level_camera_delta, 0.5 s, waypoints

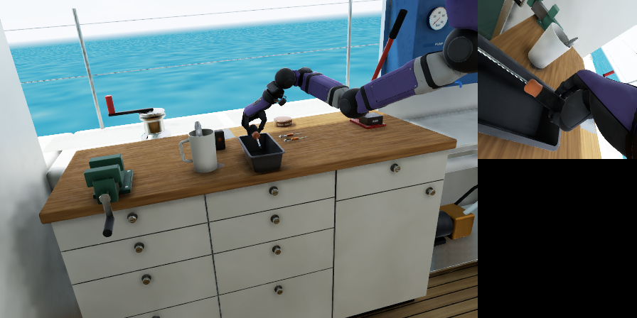R 24 406 1291, -7 98 16, -100 -7 -3, 19, tips 12 29 121, 24 64 123, 6 61 122, -8 28 64, -17 31 57. Camera 506, -3 37 93, 100 8 0

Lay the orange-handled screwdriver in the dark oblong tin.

R502547503502500504485t506532486i497481494m499486494r500500499l500500501
